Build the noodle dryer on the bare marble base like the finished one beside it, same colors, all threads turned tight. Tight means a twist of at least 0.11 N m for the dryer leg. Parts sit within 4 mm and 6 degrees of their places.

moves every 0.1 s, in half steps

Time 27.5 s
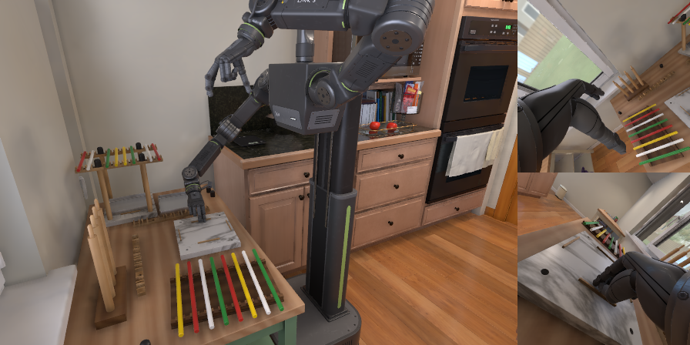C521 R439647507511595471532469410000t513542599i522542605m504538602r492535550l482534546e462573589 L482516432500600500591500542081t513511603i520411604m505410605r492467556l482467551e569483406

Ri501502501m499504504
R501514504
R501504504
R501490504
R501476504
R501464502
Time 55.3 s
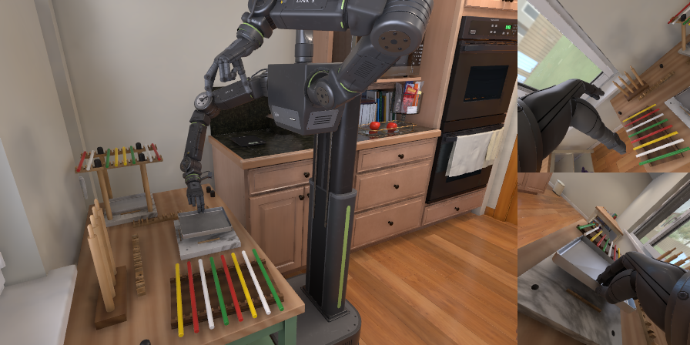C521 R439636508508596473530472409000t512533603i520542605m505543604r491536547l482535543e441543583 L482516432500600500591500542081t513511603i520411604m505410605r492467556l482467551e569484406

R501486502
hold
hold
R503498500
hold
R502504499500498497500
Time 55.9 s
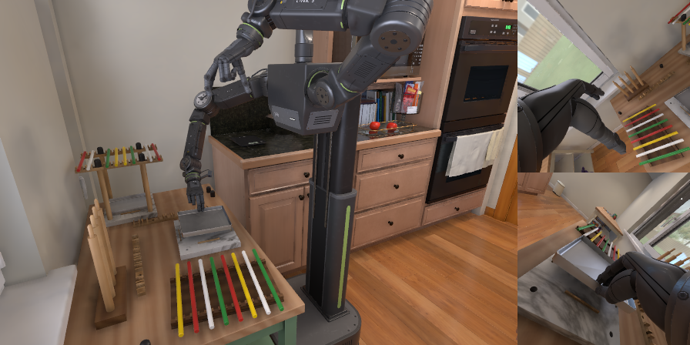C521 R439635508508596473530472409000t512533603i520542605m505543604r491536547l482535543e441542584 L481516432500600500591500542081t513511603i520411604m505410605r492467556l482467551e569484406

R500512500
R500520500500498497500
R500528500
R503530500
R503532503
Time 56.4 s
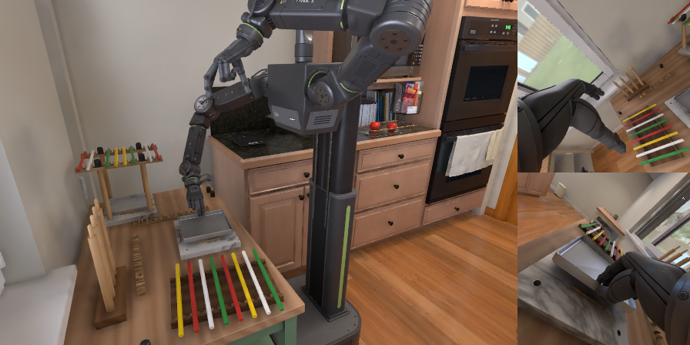C521 R439641508510596473530471409000t512533603i520542605m505543604r491536547l482535543e441546581 L481516432500600500591500542081t513511603i520411604m505410605r492467556l482467551e569484406

R503530503
R501528502
Ri493476485m498479484
R501508502
hold
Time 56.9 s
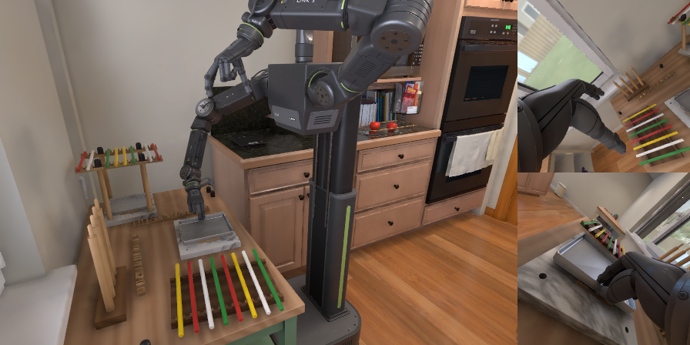C521 R439644508510596473530471409000t512533603i520542605m505543604r491536547l482535543e443550579 L482516432500600500591500542081t513511603i520411604m505410605r492467556l482467551e569484406

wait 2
R501492502
R501480502
R501466502
R501458502
R501456502
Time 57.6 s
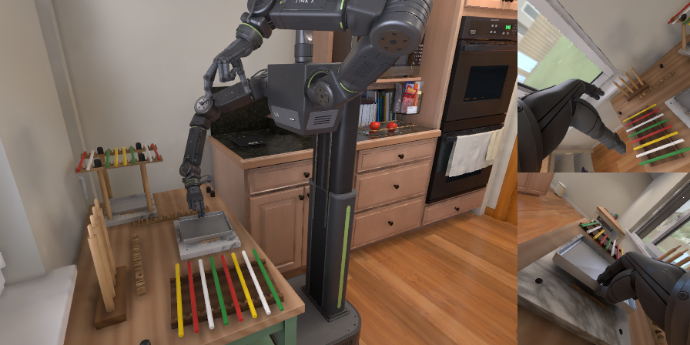C521 R439640508510596473530472409000t512533603i519542605m505543604r491536547l482535543e442546581 L481516432500600500591500542081t513511603i520411604m505410605r492467556l482467551e569484406

R501460502
R501472502
hold
hold
hold
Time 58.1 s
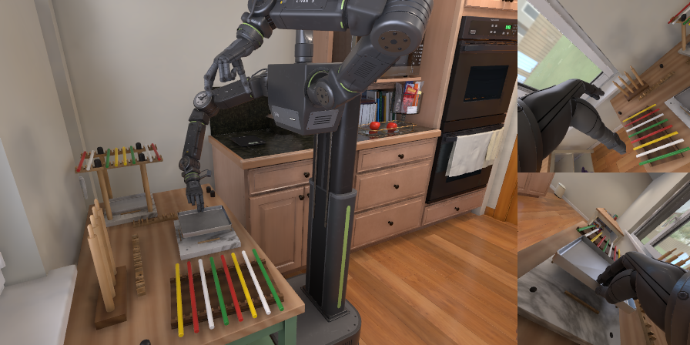C521 R439635508510596473530472409000t512533603i519542605m505543604r491536547l482535543e440542583 L481516432500600500591500542081t513511603i520411604m505410605r492467556l482467551e569484406

hold
R501508502
R501518502
R503526500
R503528500
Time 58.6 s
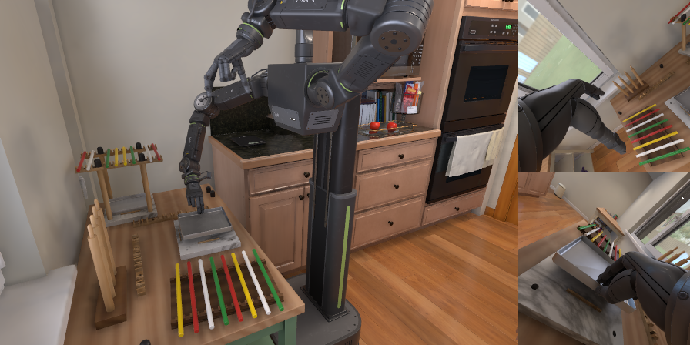C521 R439637508510596473530472409000t512533603i519542605m505543604r491536547l482535543e441544582 L481516432500600500591500542081t513511603i520411604m505410605r492467556l482467551e569484406

R504530502
R501528502
R501526502
R501524502
R501516502m498480485
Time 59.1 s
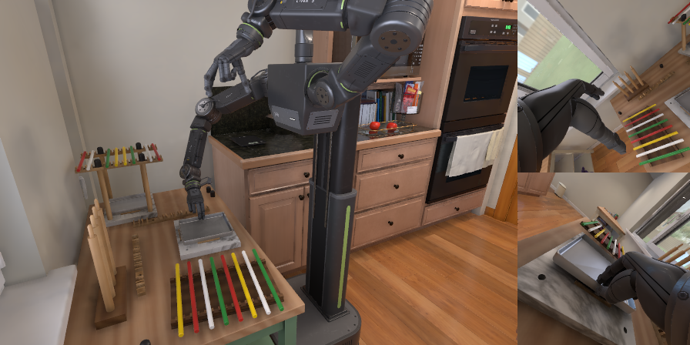C521 R439644508510596473530471409000t512533603i519542605m505543604r491536547l482535543e443549579 L481516432500600500591500542081t513511603i520411604m505410605r492467556l482467551e569484406

hold
hold
hold
R501492502
R501480502
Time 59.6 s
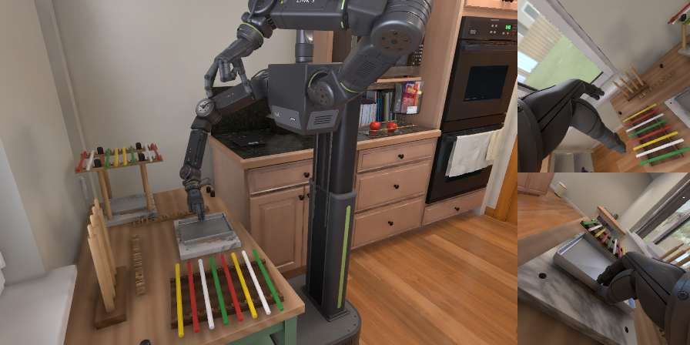C521 R439644508510596473530471409000t512533603i519542605m505543604r491536547l482535543e443550579 L482516432500600500591500542081t513511603i520411604m505410605r492467556l482467551e569484406

R501466502
R503458503
R504456502
R501460502
R503474500
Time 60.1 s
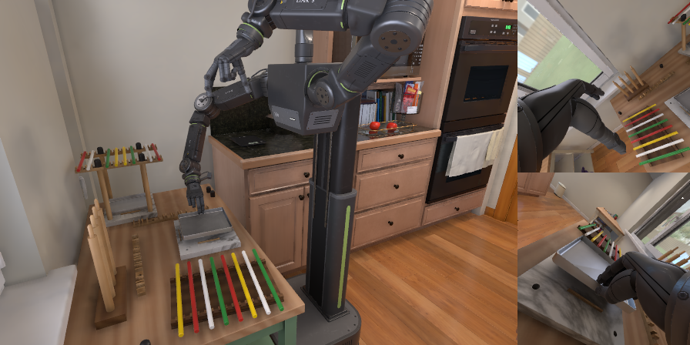C521 R439637508510596473530472409000t512533603i519542605m505543604r491536547l482535543e441543583 L482516432500600500591500542081t513511603i520411604m505410605r492467556l482467551e569484406

R501486502
hold
hold
hold
R501508502499502498500
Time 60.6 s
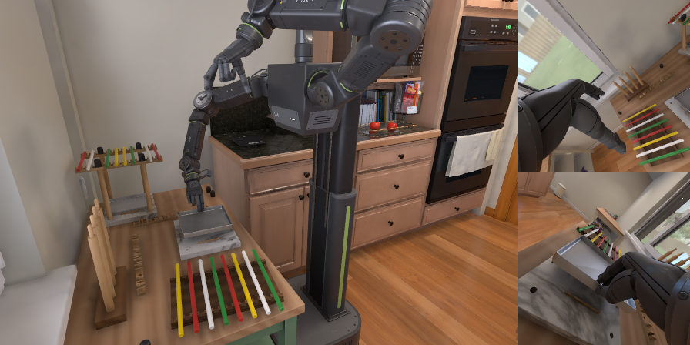C521 R439635508510596473530472409000t512533603i519542605m505543604r491536547l482535543e441542583 L481516432500600500591500542081t513511603i520411604m505410605r492467556l482467551e569484406

R501516502
R501524502
R503528503
R501530502
R503530500
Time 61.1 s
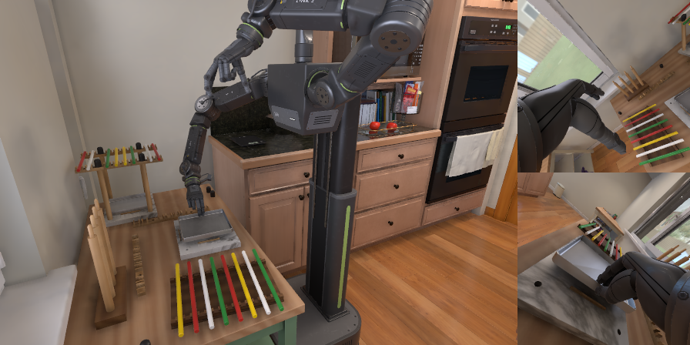C521 R439640508511596473529471409000t512533603i519542605m505543604r491536547l482535543e442547582 L481516432500600500591500542081t513511603i520411604m505410605r492467556l482467551e569484406

R503528500
R503524503
R501516502
hold
hold
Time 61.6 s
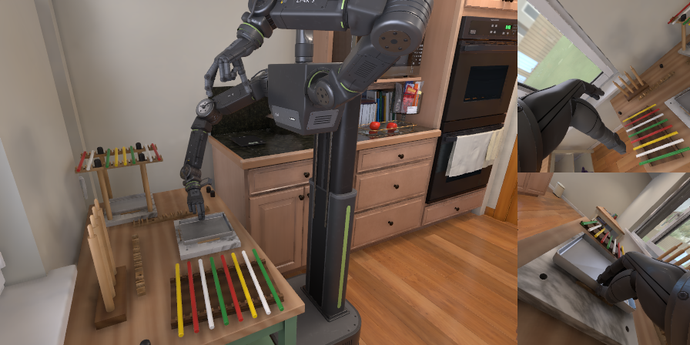C521 R439644508511596473529471409000t512533603i519542605m505543604r491536547l482535543e443550580 L482516432500600500591500542081t513511603i520411604m505410605r492467556l482467551e569484406

hold
hold
R501492502
R501480502
R501466502
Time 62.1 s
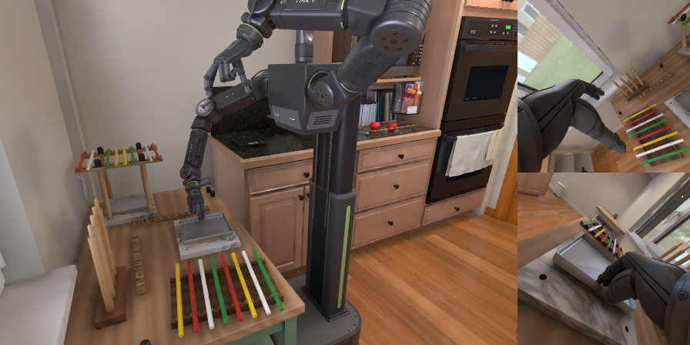C521 R439644508511596473529471409000t512533603i519542605m505543604r491536547l482535543e443549580 L481516432500600500591500542081t513511603i520411604m505410605r492467556l482467551e569484406

R503456500500500500500
R501456502
R503460500
R503474500
R501486502
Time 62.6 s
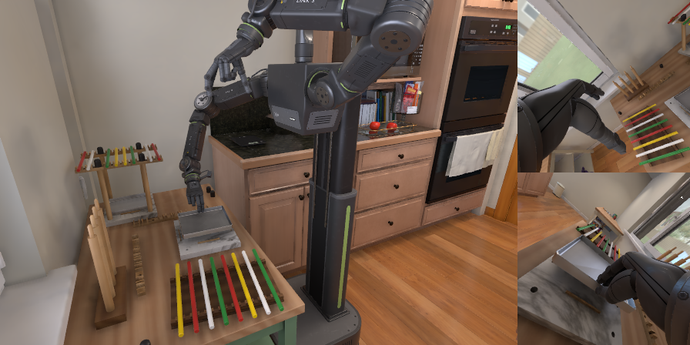C521 R439636508510596473529472409000t512533603i519542605m505543604r491536547l482535543e441543583 L482516432500600500591500542081t513511603i520411604m505410605r492467556l482467551e569484406

hold
hold
hold
R501510502
R501522502
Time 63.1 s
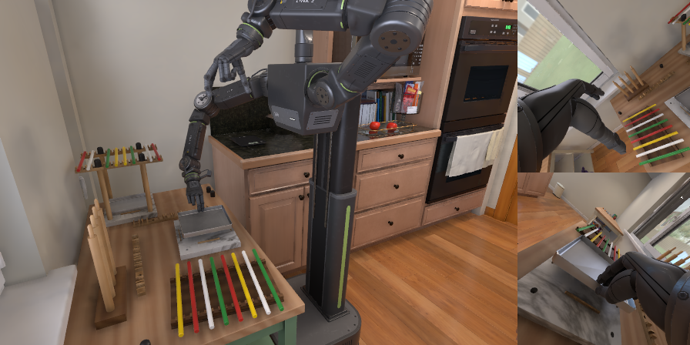C521 R439635508511596473529471409000t512533603i519542605m505543604r491536547l482535543e441543583 L481516432500600500591500542081t513511603i520411604m505410605r492467556l482467551e569484406

R501534502e504526481
R501536502
R501536502
R503532500
R503520500
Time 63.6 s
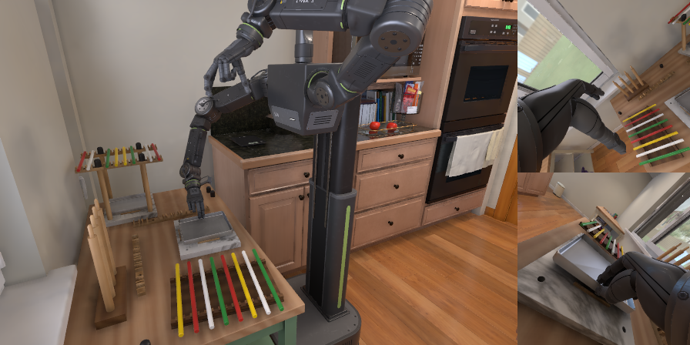C521 R439643508511596473529471409000t512533603i519542605m505543604r491536547l482535543e442549580 L481516432500600500591500542081t513511603i520411604m505410605r492467556l482467551e569484406

R503510500
hold
hold
hold
R500500503
R498498501
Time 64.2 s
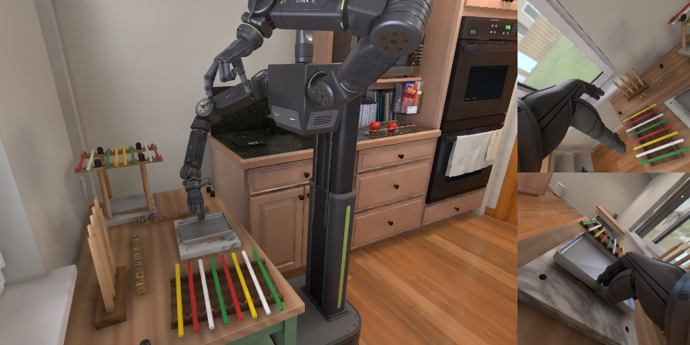C521 R439644508511596473529471409000t512533603i519542605m505543604r491536547l482535543e443550579 L481516432500600500591500542081t513511603i520411604m505410605r492467556l482467551e569484406

R498500501
R497500500
R498502501
hold
R501502502
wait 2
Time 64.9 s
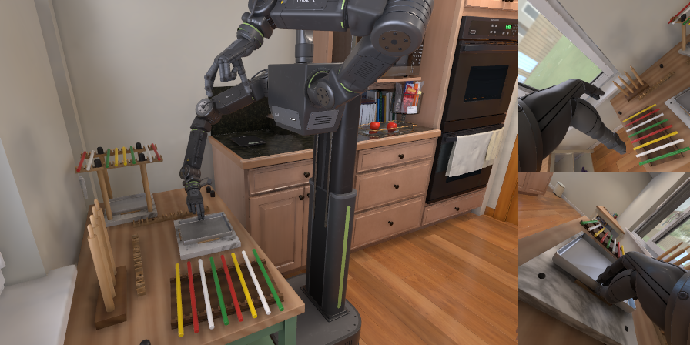C521 R438644508511596473529471409000t512533603i519542605m505543604r491536547l482535543e443550579 L482516432500600500591500542081t513511603i520411604m505410605r492467556l482467551e569484406

R501504502t503519492i497487494m499489494
Rt500499500i500499500m500499500
Ri501501500m500501500
Rt500498500i501501499m500501499
Rt500497500i500501499m500501499
Rt500497500i500505500m500502499
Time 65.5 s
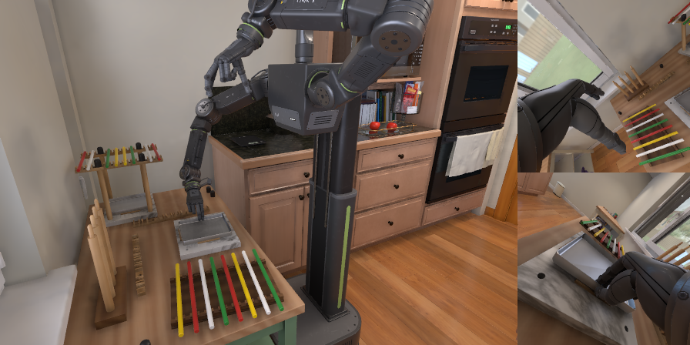C521 R438644508511596473529471409001t512532603i519544606m505546605r491536547l482535543e443550579 L482516432500600500591500542081t513511603i520411604m505410605r492467556l482467551e569484406

Rt500490501i500512499m500509500r500498502l500500502
R501502502t500488502i501514498r500498503l500499503
Rt500486503i501511499r500499505l500498505
Rt500485503i500503500
R501494504t500485502i500498500r500500502l500500502
